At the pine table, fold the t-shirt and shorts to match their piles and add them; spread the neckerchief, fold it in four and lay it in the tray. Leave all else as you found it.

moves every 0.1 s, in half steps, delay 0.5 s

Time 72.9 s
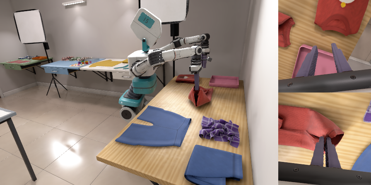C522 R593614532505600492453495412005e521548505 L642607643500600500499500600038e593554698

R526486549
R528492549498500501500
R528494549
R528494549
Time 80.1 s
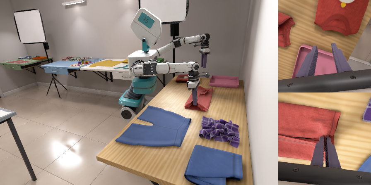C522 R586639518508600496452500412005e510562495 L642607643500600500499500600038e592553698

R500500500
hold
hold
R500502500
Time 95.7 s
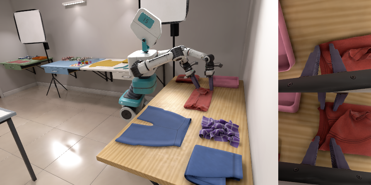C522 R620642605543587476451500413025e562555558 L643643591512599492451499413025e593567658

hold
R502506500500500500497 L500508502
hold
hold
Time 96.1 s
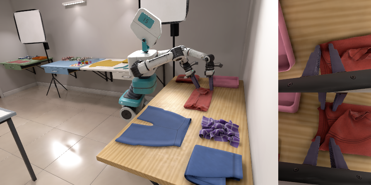C522 R620642605543587476451500413024e562555558 L643643591512599493451499413022e593567658

hold
hold
hold
R502506500502500500497 L501508502500500500496
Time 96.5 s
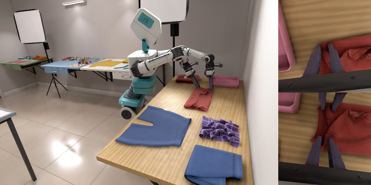C522 R620642604543587475450500413018e562555558 L643643591512599493451500413020e593567657

R502506500502500500496
R502506500502500500508
hold
R500506502
R500506500
hold
L500506502
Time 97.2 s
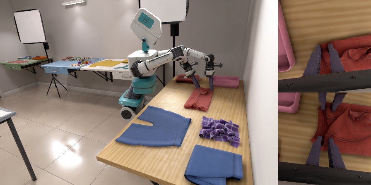C522 R620642604543587476450500413015e562555558 L643643591512599492451499413020e593567658

R500508500500500502496 L500508502502500500495
hold
R500506500
hold
R502508500
L501508502
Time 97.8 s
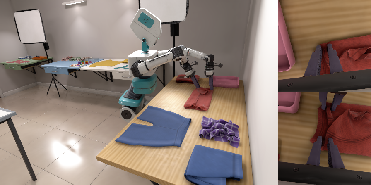C522 R620642604543587476450501413016e562555558 L643643591512599492451499413017e593567658

R500506500
hold
R502506500502500500494 L501508502502500500493
R502506500502500500494 L501508502502500500493
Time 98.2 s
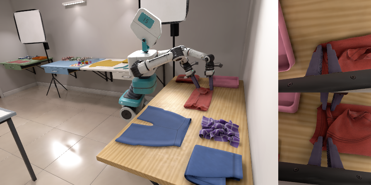C522 R620642604543587475450500413012e562555558 L643643591512599493451499413013e593567658

R502508500500500500494 L500508502500500500494
hold
R500506502 L501508502502500500495
hold
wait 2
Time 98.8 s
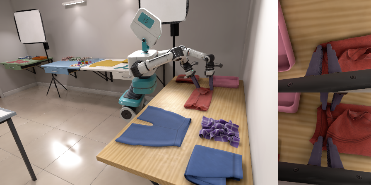C522 R620642604543587475450500413004e562555558 L643643591512599492451499413010e593567658

hold
hold
R502508500
hold
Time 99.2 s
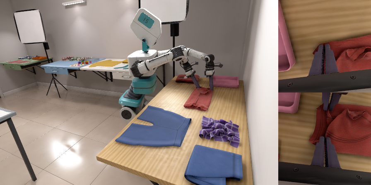C522 R620642604543587475450500413004e562555558 L643643592512599493451500413003e593567657

R500506502
hold
hold
R500508500
hold
hold
R500506502
hold
hold
R502508500
hold
R500506502
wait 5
R500508500
hold
hold
R500506502
hold
hold
R500508500
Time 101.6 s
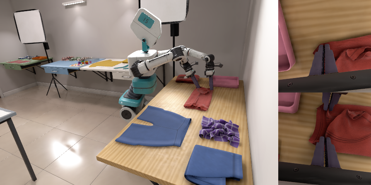C522 R620642604543587475450500413004e562555558 L643643592512599493451500413003e593567657

hold
hold
R500506502
hold
hold
R500508500
hold
L500506500
hold
R500506502 L500508500
hold
hold
hold
R500508500
hold
hold
hold
R500506502
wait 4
R500496500 L498494500
R497482497503498503500 L497480497
R495464497503498503495 L497464495
R493452496 L493452494500502498500
R490448498500498500500 L493448496
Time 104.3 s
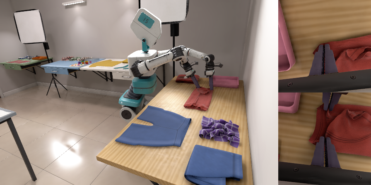C522 R620642604543587475450500413004e562555558 L643643592512599493451500413003e593567657

R488448497 L492448498500498500500
R488448497500498500500 L490450500
R488450499 L489450502500498500500
R487450501500498500500 L491450502500498500500
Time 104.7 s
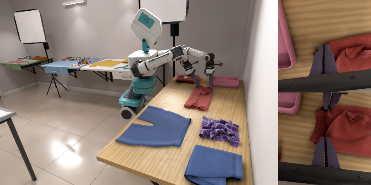C522 R619637604542588477451501413003e560551555 L643638591512599493451500413003e592563657

R487450501 L489450502500496500500
R485452501500498500500 L489450504500496500500
R487450503500496500500 L490452506
R489450502500496502500 L490450506500496502500
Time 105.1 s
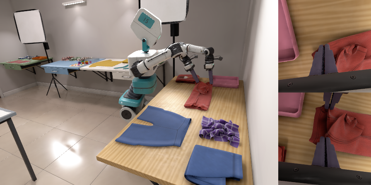C522 R617625603543588478453501412002e557545552 L641626591513599493451500413003e591558658

R489450502500496500500 L490450506500494502500
R489450504500496500500 L490450506500494500500
R489450504498494500500 L492450508502494500500
R489450504498494500500 L491450510502494500500
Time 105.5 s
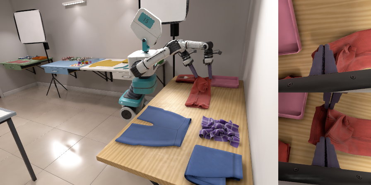C522 R614614604543588479454501411002e554540551 L639615591513599494454500411003e589552659

R489450504500494500500e481476495 L491450510500494500500
R487450503500492500500 L491450510500494500500
R489450504500492500500 L493450511500492500500
R491456504500494500500 L493456511500492500500
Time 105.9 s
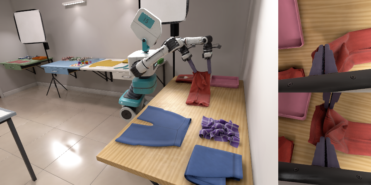C522 R611602604544588480457501410002e550536550 L636604593513599494457500410003e586547658

R493462504500494500500 L493462511500494500500
R495472503500494500500 L494472509500496500500
R496480501 L497482505500496500500
R498490501500498500500 L500492502
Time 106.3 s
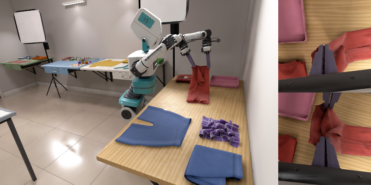C522 R608591605545588482463500407002e546531549 L635592595513599495462500408003e584542658

L500498500
hold
hold
hold
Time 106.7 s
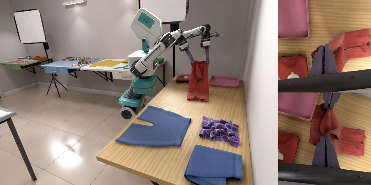C522 R607584606546588485467501406002e545529548 L633585597513599495466500406003e582540658

hold
hold
hold
L500498500
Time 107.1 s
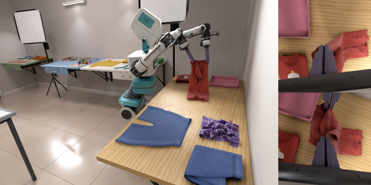C522 R607583606546588485467501406002e544529548 L633584597513599495467500406003e582540658

R500492500e498492500 L500492500e498488500
R500482500e498480500 L500482500e498478501
R500470500e500470500 L500470502e500468502
R500460500e500462500 L500460500e500462500
R500452500e498456501 L500452500e497458495
R500452500e498456501 L500452500e496458493
R500454500e500458502 L500452500e497460495
R500456500e500460500 L500456500e500460498
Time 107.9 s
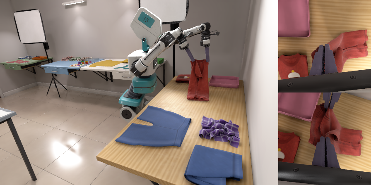C522 R607580606546588485467501406002e544525548 L633581597513599495466500406003e581535658

R500462500e500460500 L500464500e501460502
R500462500e500460500 L500464500e501460502
R500460500e500460500 L500460500e500460500
R500460500e500462500 L500460500e500460500
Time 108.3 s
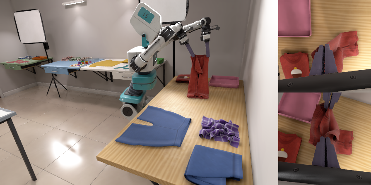C522 R607570606546588485467501406002e544516549 L633570597513599495467500406003e581526657

R500460500e500462500 L500460500e500460500
R500460500e500460500 L500460500e500460500
R500460500e500460500 L500460500e500460500
R500462500e500460500 L500460500e500460500
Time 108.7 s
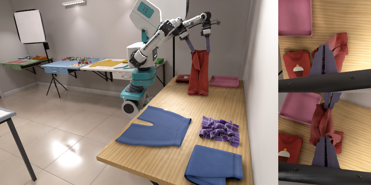C522 R607560606546588485467501406002e544507549 L633562597513599495466500406003e581517657

R500460500e500460500 L500460500e500460500
R500460500e500460500 L500460500e500460500
R500460500e500460500 L500462500e500460500
R500462500e500460500 L500462500e502462500
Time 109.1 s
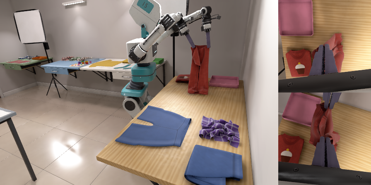C522 R607551606546588485467501406002e544498549 L633553597513599495466500406003e581508657

R500466500e502462500 L500466500e503462503
R500474500e502464499 L500474500e504462507
R500484500e502476499 L500484500e503474507
hold
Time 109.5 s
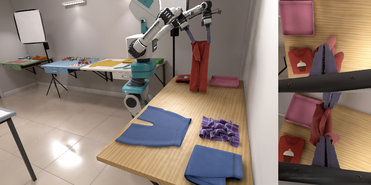C522 R607542606546588485467501406002e544489549 L633544597513599495467500406003e581499657

hold
hold
hold
hold
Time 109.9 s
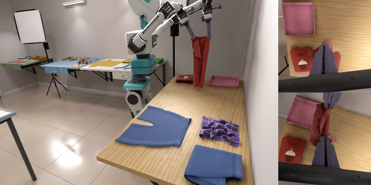C522 R607536606546588485467501406002e544481548 L633537597513599495467500406003e582492658

L500498500
hold
hold
hold
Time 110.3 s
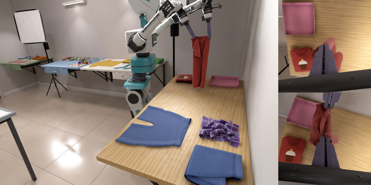C522 R607536606546588485467501406002e544482548 L633537597513599495467500406003e582492658

hold
hold
hold
hold
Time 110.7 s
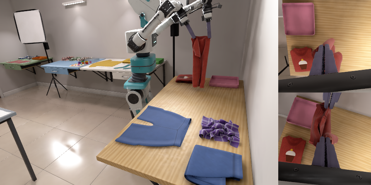C522 R607535606546588485467501406002e544482548 L633537597513599495466500406003e582492658

hold
hold
hold
hold
